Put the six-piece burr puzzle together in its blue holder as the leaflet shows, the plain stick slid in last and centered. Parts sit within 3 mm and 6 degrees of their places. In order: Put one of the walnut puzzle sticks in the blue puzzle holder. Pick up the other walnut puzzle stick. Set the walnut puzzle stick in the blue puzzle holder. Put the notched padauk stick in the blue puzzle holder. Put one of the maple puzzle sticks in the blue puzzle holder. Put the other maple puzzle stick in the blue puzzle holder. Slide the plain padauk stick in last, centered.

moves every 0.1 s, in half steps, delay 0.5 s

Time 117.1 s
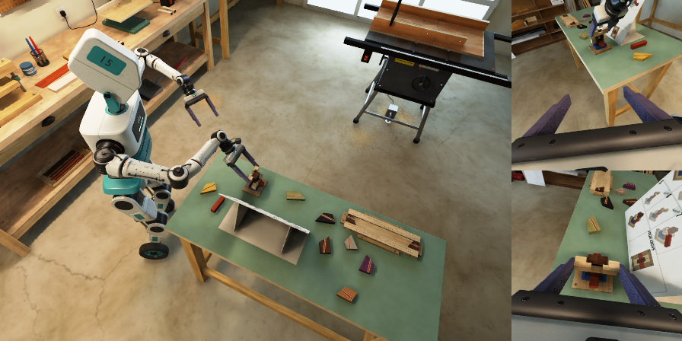C553 R508813478565569469456500410095e425761435 L443799565555559441427500432118e342747643

R502508500
R500508500
R498510500
R498512500
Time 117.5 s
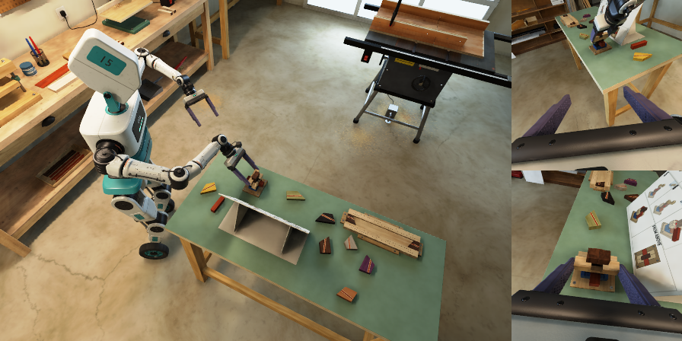C553 R509818478565569468456500410095e425763436 L443799565555559441427500432118e342747643

R500512500
R500510502
R498508502
hold
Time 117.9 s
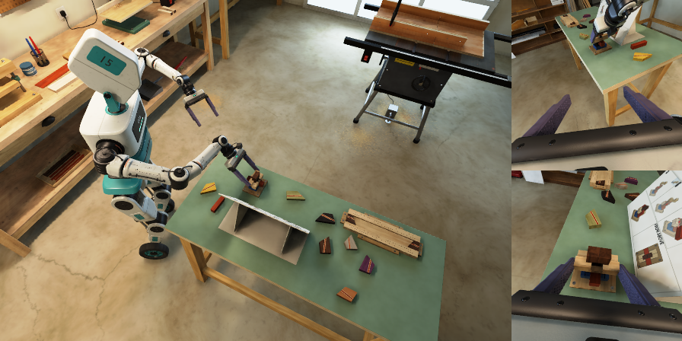C553 R509820478565569468456500410095e425764437 L443799565555559441427500432118e342747643

R500502500
hold
hold
R500502500500500500523
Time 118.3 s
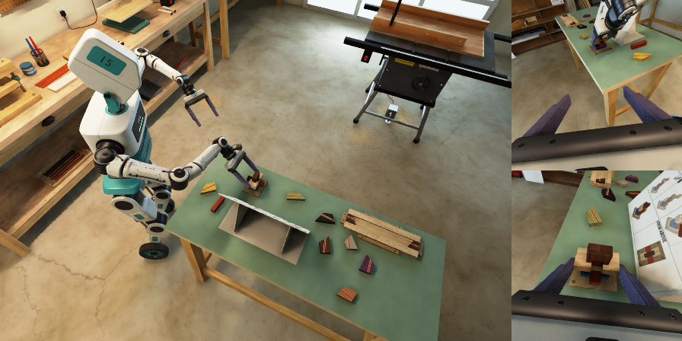C553 R509822478565569468456500410095e425765437 L443799565555559441427500432118e342747643

hold
hold
hold
hold
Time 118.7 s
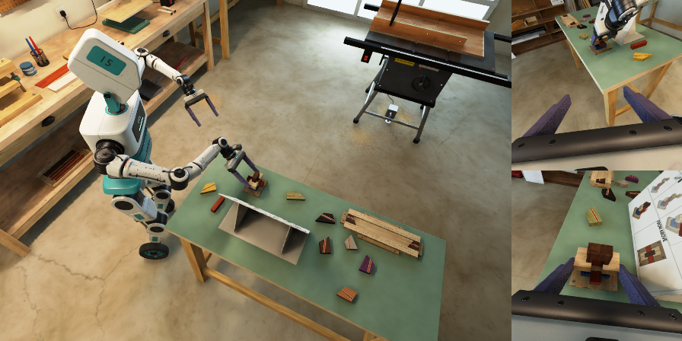C553 R509822478565569468456500410095e425765437 L443799565555559441427500432118e342747643

hold
R486484504
R468468510
R456456511500496500500
R450452503500492502500
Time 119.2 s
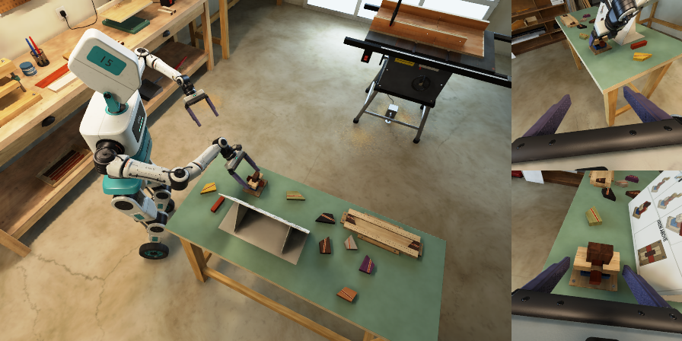C553 R509822478565569468456500410118e425765437 L443799565555559441427500432118e342747643

R440448487500486502500
R432448473500478500500
R425448461500472500500
R423452455500468502460
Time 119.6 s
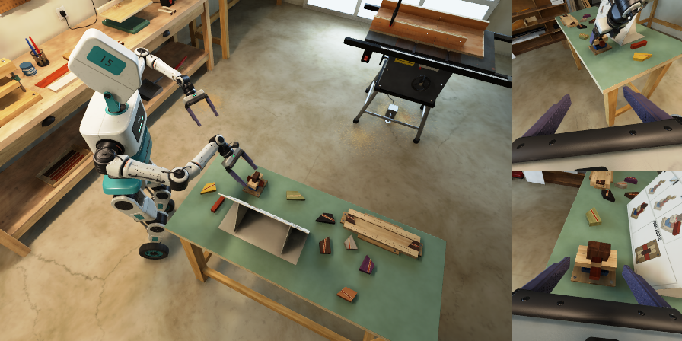C553 R503816480566569469457500410118e425763434 L443799565555559441427500432118e342747643

R425458451498466502460
R427464449498464502460e432468391
R431470449500464502500
R435478451500464502460
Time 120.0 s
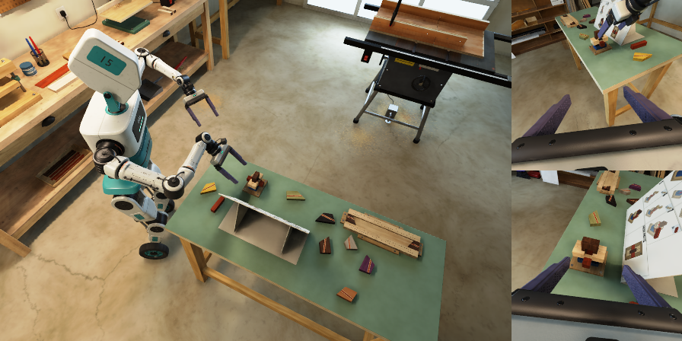C553 R489805475570569480472501404118e421759416 L443799565555559441427500432118e342747643

R439484451500464502460
R443490449500462502500
R449498451500462502500
R455506451500462500500
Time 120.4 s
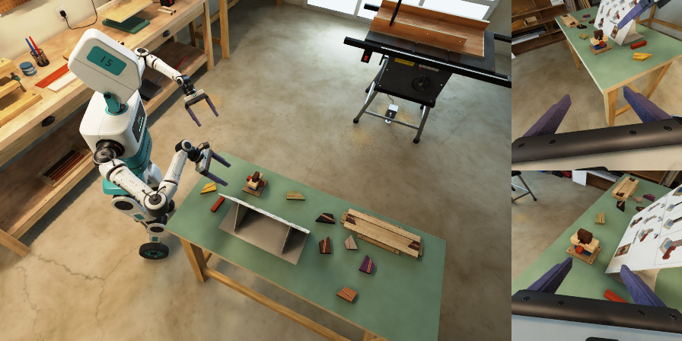C553 R473797464572569499499500400086e406753392 L443799565555559441427500432118e342747643

R461514453500462500500
R463520453500462502500
R469526450500464502500
R475532450500464500500
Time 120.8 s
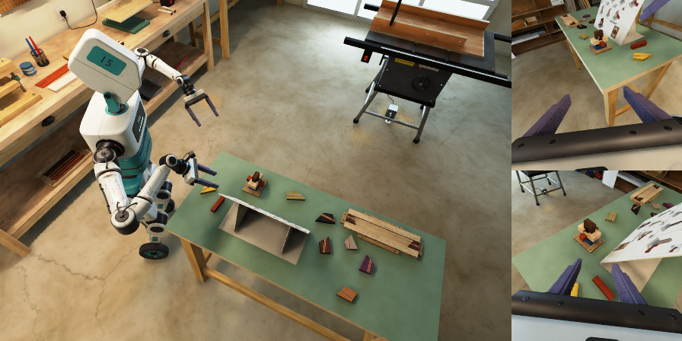C553 R460794453569570519527500404046e380749373 L443799565555559441427500432118e342747643

R481540452500462500500
R487546452500462500500
R493556454500462500500
R497564458500462500500
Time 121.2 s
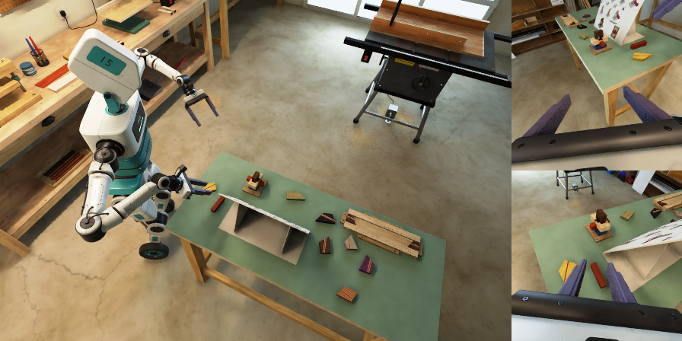C553 R452799443561570538552500415046e355746368 L443799565555559441427500432118e342747643

R506566474500468500500
R512562490500476498500
R512550502498486498500
R512534508498494500500
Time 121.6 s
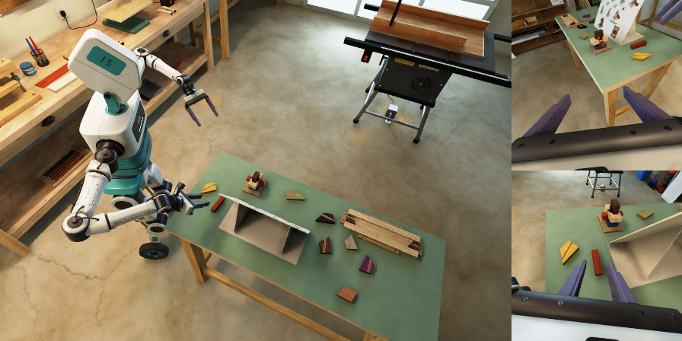C553 R449809432548570553574500432046e349745367 L443799565555559441427500432118e342747643

R506518508
hold
hold
hold
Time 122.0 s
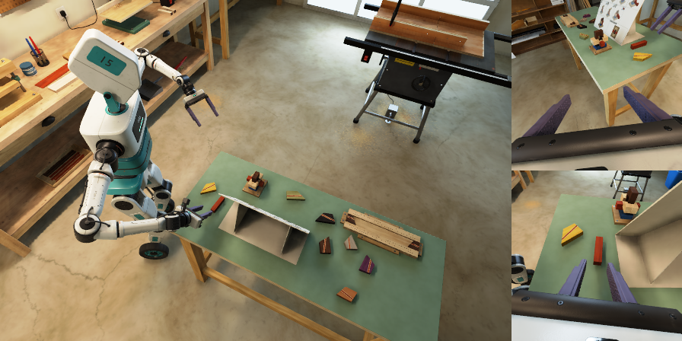C553 R452822429538569561585500447046e358748368 L443799565555559441427500432118e342747643

R512516514
R522532528
R520534532
R516528526
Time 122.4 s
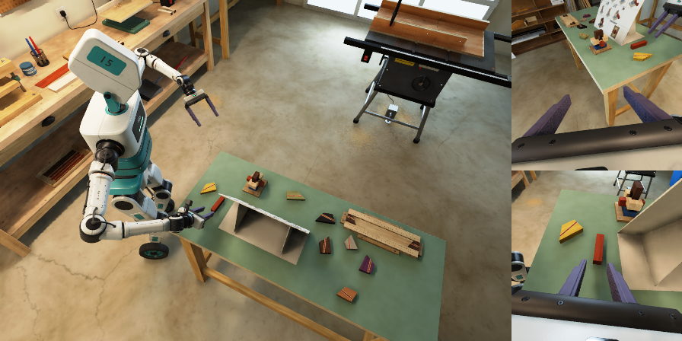C553 R452824430537570561585500448046e360749368 L443799565555559441427500432118e342747643

R514524522
R512522520e528506508
R508514512e514500504
R502504504500500498500e508498502
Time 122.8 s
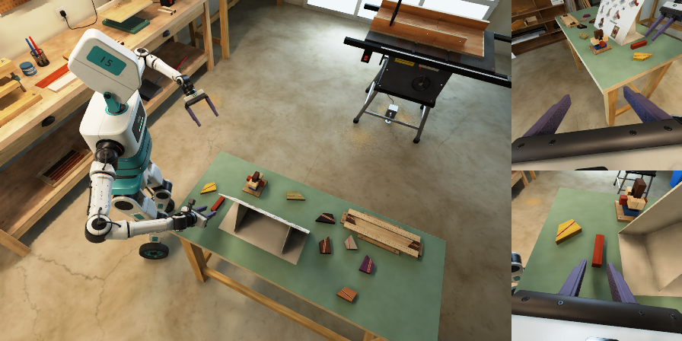C553 R456829434537570561585500448046e366751369 L443799565555559441427500432118e342747643

Re500498500
hold
hold
R500500498500500500470
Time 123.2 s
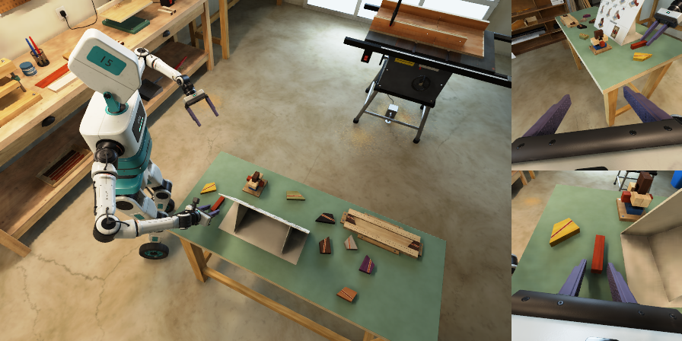C553 R458834438537570561585500448046e371753371 L443799565555559441427500432118e342747643

hold
R500500500
hold
hold
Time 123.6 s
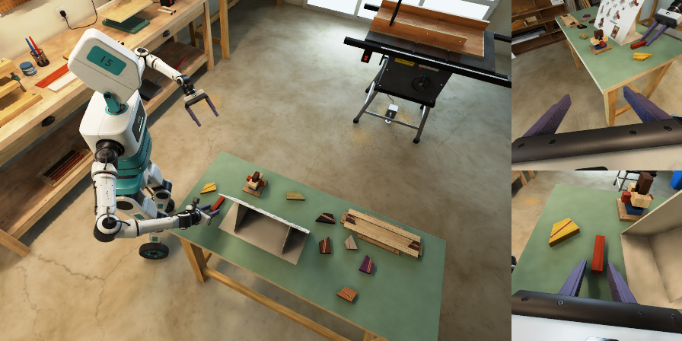C553 R458834438538569561585500448046e371753371 L443799565555559441427500432118e342747643

hold
hold
hold
R502478502500500500490
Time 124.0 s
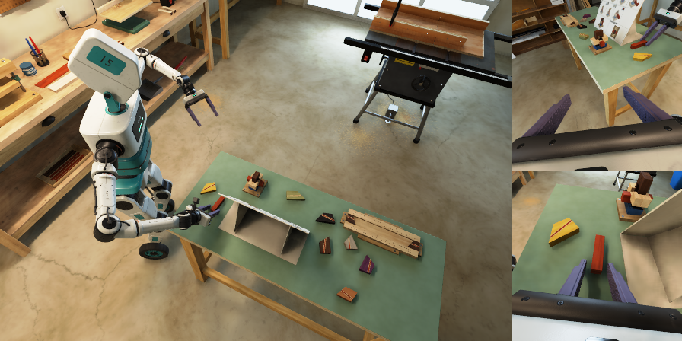C553 R458834438538569561585500448025e371753371 L443799565555559441427500432118e342747643

R504456506500504500490
R508446518500514500490
R512450530500522502500
R519466538500526502500
R519480542500530502500
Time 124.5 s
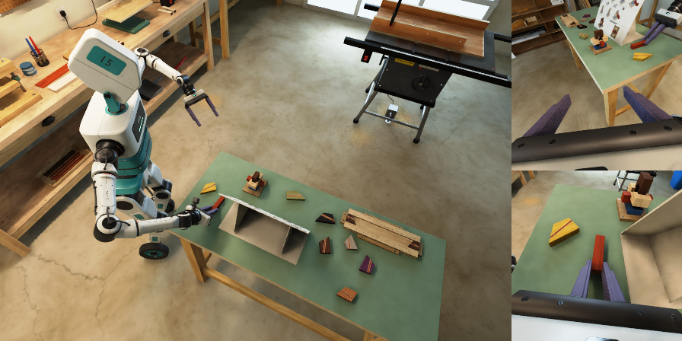C553 R458832438538569561585500448022e371752370 L443799565555559441427500432118e342747643

R519488542500530500500
R519490542500530500500
R519492542500532502500
R521492546500536502500
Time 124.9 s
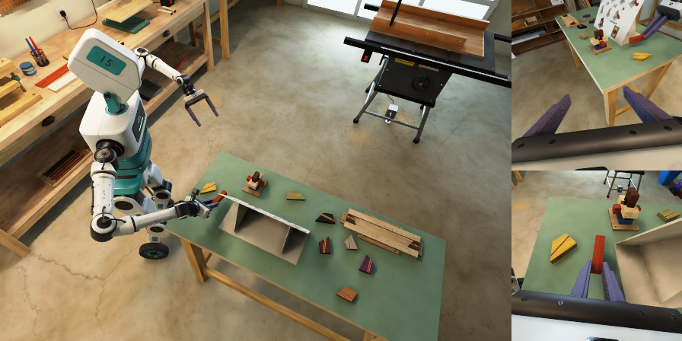C553 R461822444545570555577500436022e370750370 L443799565555559441427500432118e342747643

R523490548500538500500
R523488548500538500500
R523488546502538500500
R521490548502538500500
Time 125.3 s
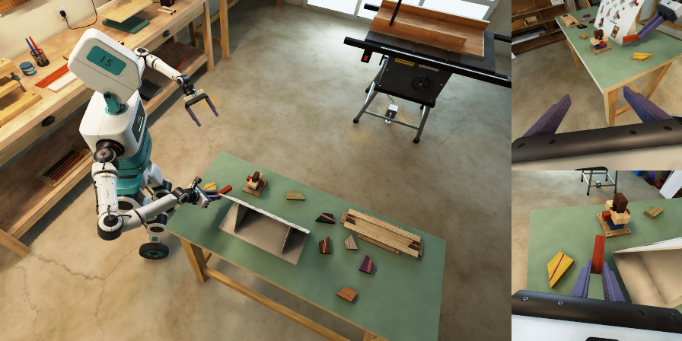C553 R465820453556571543561500420022e377751372 L443799565555559441427500432118e342747643

R521490548500536502500
R519490548498536502500
R519490548500538500500
R517492546500538500500
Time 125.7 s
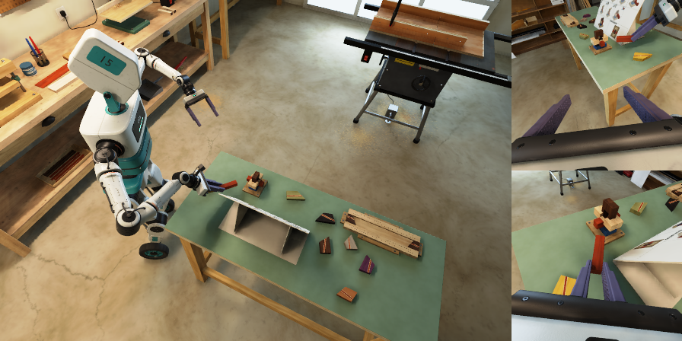C553 R469818464565571526536501407022e392756381 L443799565555559441427500432118e342747643

R517490546498536502500
R517490548498536502500
R521494546500536500500
R527502538500532500500e533496589
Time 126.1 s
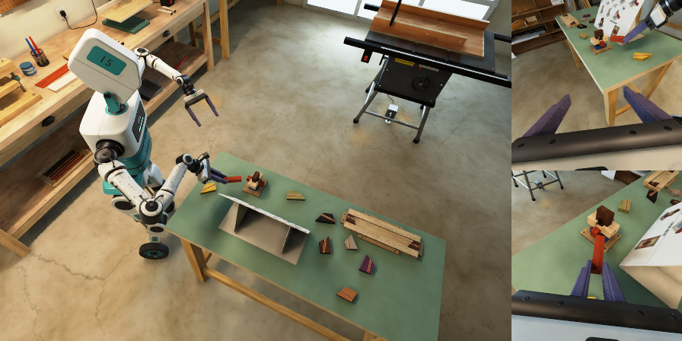C553 R474816475569572507508501400022e409761397 L443799565555559441427500432118e342747643

R530508526500526500500e523488570
R530512510500516500500
R526514500
R514510498
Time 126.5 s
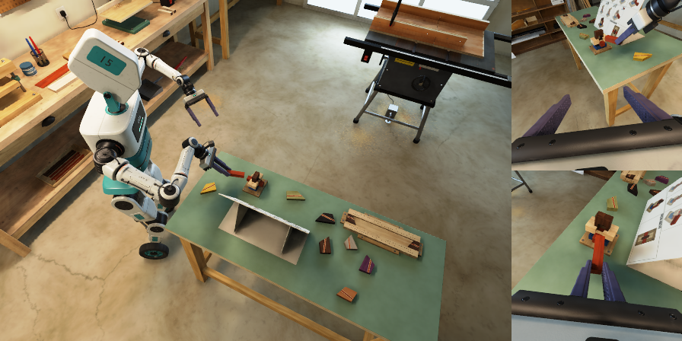C553 R478814485567573487480501402022e421764419 L443799565555559441427500432118e342747643

hold
R500500500
hold
R502500498500502500500
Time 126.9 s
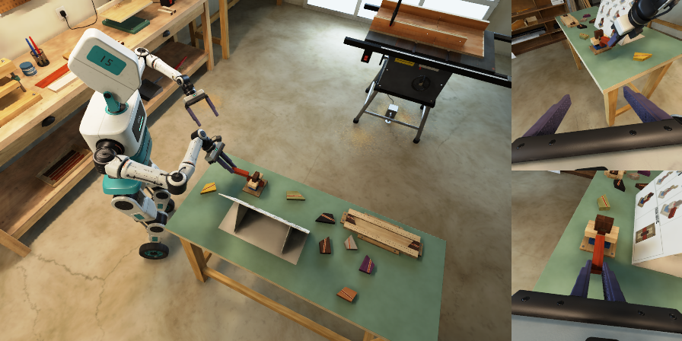C553 R484817488564573478467500405022e424763430 L443799565555559441427500432118e342746643

R510500494
R516500492498500498500
R516500492
R510500494
R502500496
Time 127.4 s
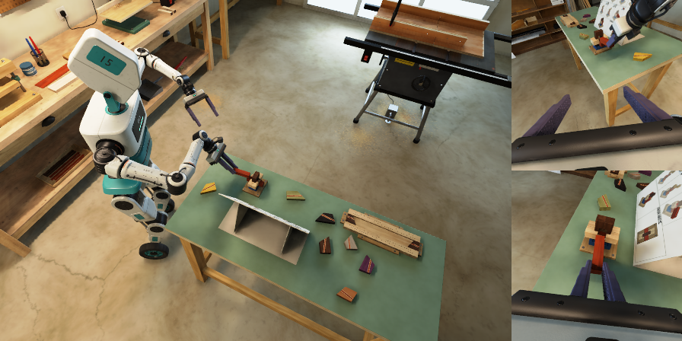C553 R485817488565573478468500405022e424763430 L443799565555559441427500432118e342746643

R500502498500504500500
R508504506500516500500
R512504512500524500500e511490552
R510502508500516500500e511482540
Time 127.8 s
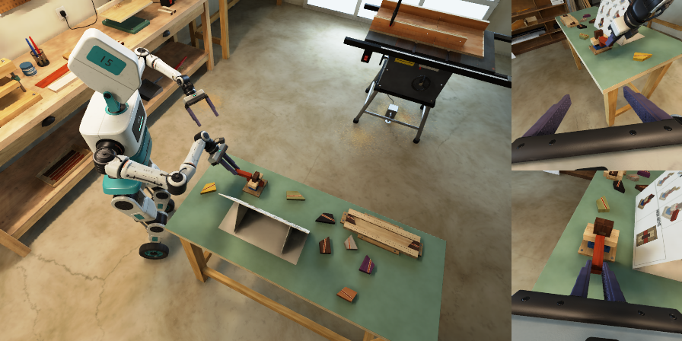C553 R488817486565572477467500406022e424763429 L443799565555559441427500432118e342746643

R508502500e504486510
R504502496500500500500
hold
hold
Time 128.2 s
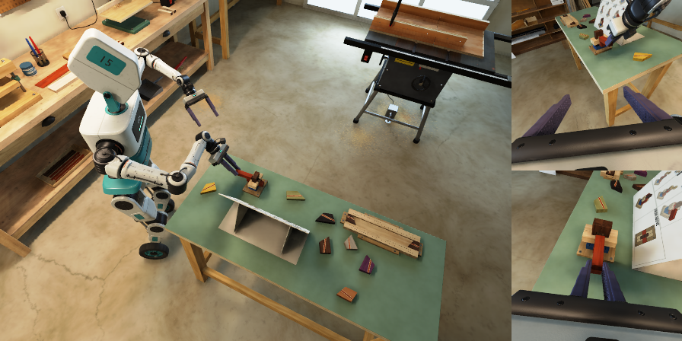C553 R489818487563573472460500408022e425762435 L443799565555559441427500432118e342747643

R502500498500498502500
R504500496502498502500
R506500498502498502500
R506502500
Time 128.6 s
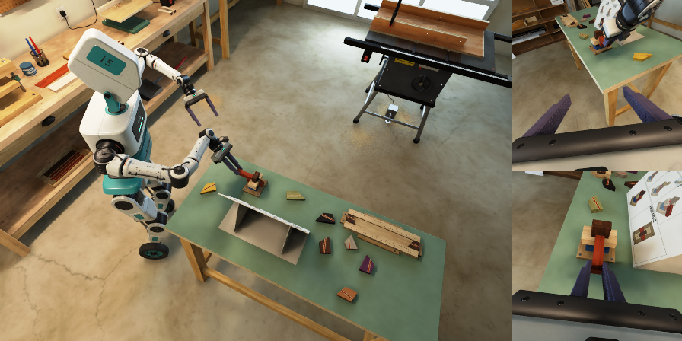C553 R490818487562572469456500410022e426760437 L443799565555559441427500432118e342747643

R506502500
R506502498500500500500
R508504496498500494500
R510504494496498490500
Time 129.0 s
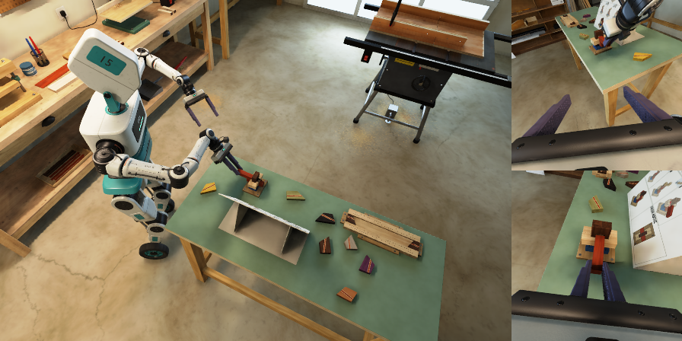C553 R491818487562573470457500410022e426760436 L443799565555559441427500432118e342747643

R512502494
R514500492500500498500
hold
R504498498
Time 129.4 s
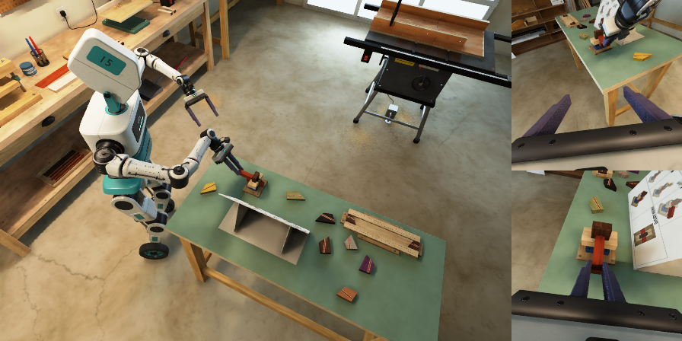C553 R492818486562572470457500410022e426760436 L443799565555559441427500432118e342747643

hold
hold
R506498496
R512498494500502500500
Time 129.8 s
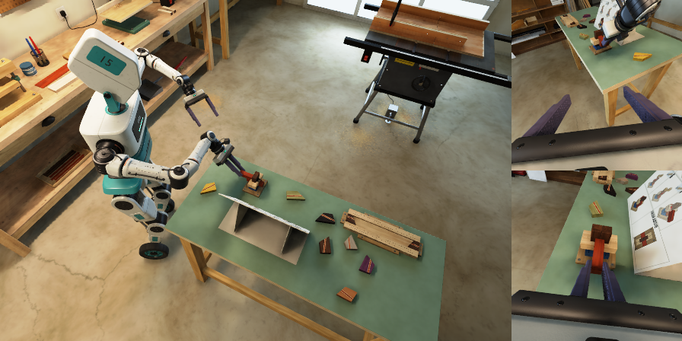C553 R495819485565569469457500410022e426761436 L443799565555559441427500432118e342747643

R512498496
R508500502
R510498498
R512498494
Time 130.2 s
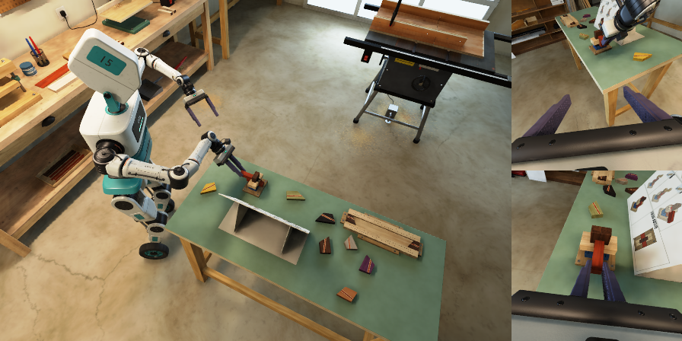C553 R495818484565569469457500410022e426761435 L443799565555559441427500432118e342747643

R510498494
hold
hold
hold
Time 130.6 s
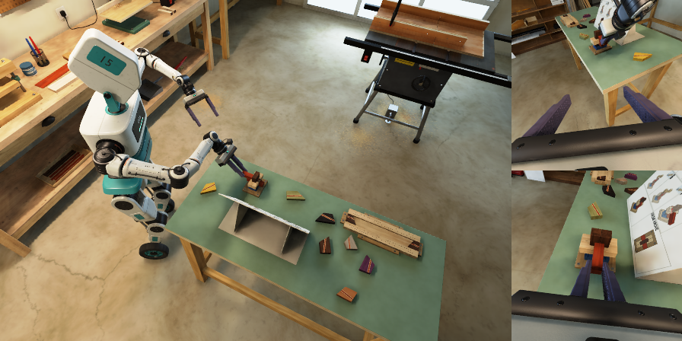C553 R498818484564570469456500410022e426760436 L443799565555559441427500432118e342747643

R514500492
R528500486
R528500488
R518500492
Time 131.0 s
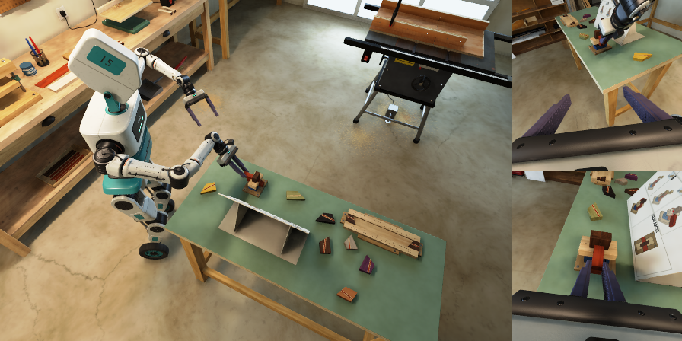C553 R499818483564570469456500410022e426760436 L443799565555559441427500432118e342747643

R508500496498500500500
hold
hold
R500500500
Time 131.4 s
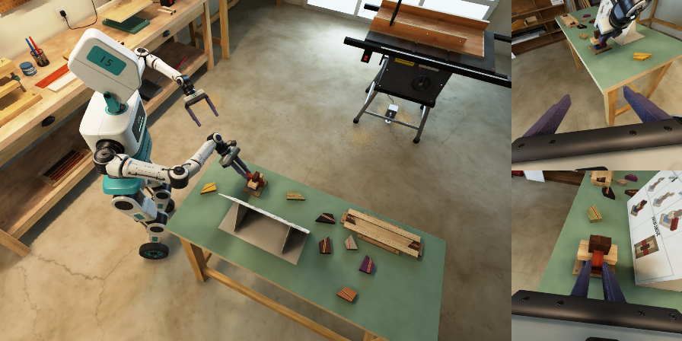C553 R503819481564570469456500410022e426760436 L443799565555559441427500432118e342747643

R500500500502500500523
hold
hold
hold
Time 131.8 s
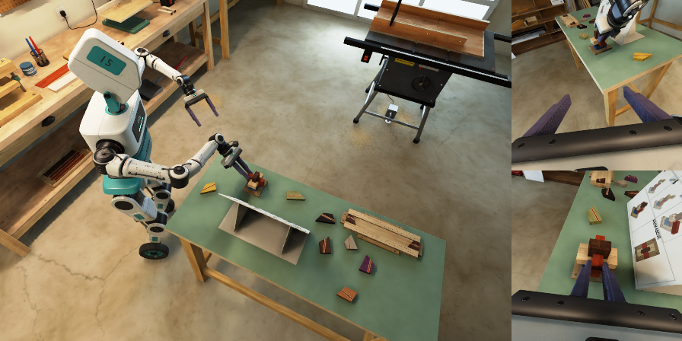C553 R504819480564570468456499410022e426760436 L443799565555559441427500432118e342747643

hold
hold
hold
hold
R488486506
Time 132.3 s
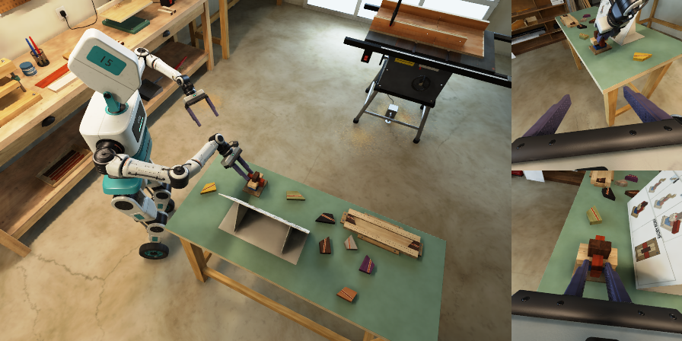C553 R504819480564570469456500410045e426760436 L443799565555559441427500432118e342747643

R476472512
R468460516
R464452519500500500540
R458442521500500500540
R454434521500500502540
R458432521500500502540e504448504
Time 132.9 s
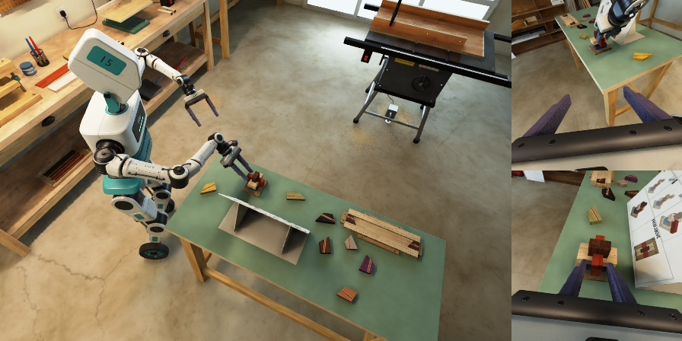C553 R502816482564570469456500410045e426759435 L443799565555559441427500432118e342747643

R462436519500500500540e506442512
R468446516498502500540e502454514
R474458512498502502540e500462512
R486474506498502502540
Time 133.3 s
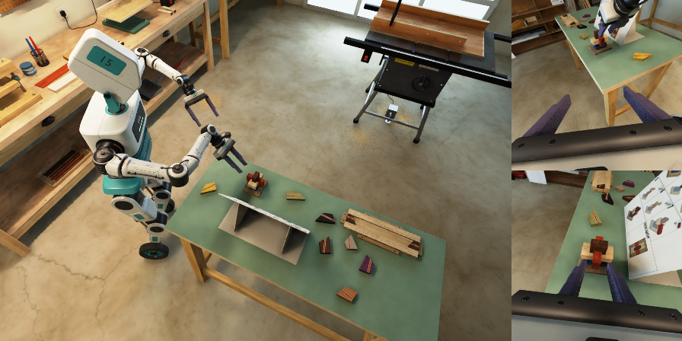C553 R493803486565570469457501410064e427754435 L443799565555559441427500432118e342747643

R496492502500500500540
R500500500500500500524
hold
hold
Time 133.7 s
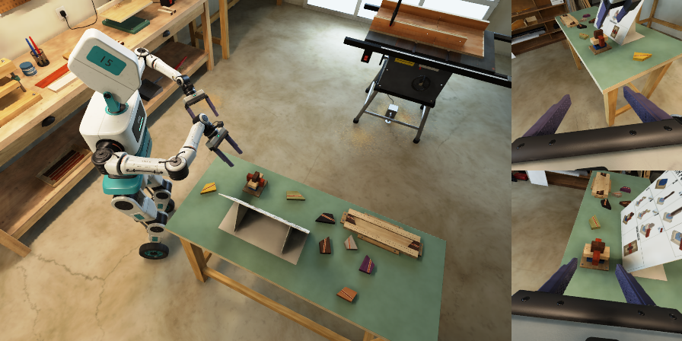C553 R486791489564570469456500410085e427743437 L443799565555559441427500432118e342747643

hold
hold
hold
hold
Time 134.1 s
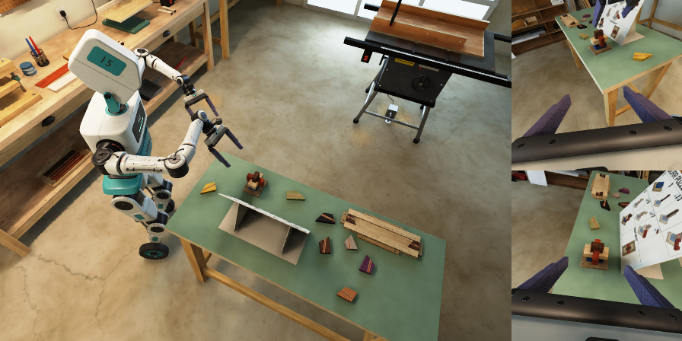C553 R485790490564570468456500410128e427742437 L443799565555559441427500432118e342747643

hold
hold
hold
hold
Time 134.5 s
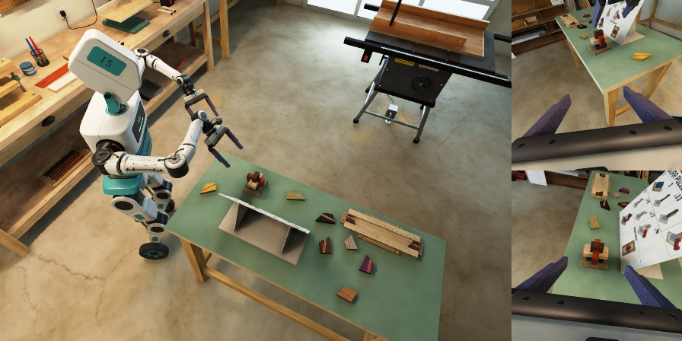C553 R485790490564570468456499410128e427742437 L443799565555559441427500432118e342747643

hold
hold
hold
hold
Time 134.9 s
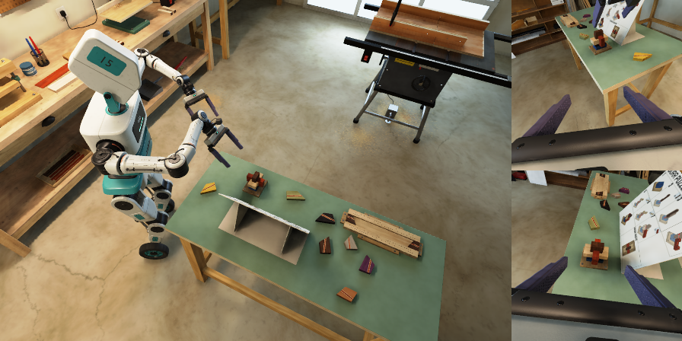C553 R485790490564570468456499410128e427742437 L443799565555559441427500432118e342747643

done
